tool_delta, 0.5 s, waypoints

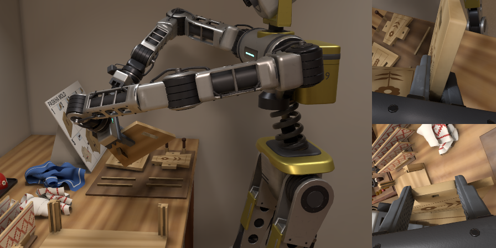R -234 358 1398, -47 78 -41, 23 55 80, 55. L -162 412 1297, 53 60 61, 23 59 -78, 11. Base. Camera 1388, 0 27 96, 100 0 0

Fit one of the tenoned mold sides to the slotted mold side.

R497501503500500500490 L500500499500500500489 B500500500
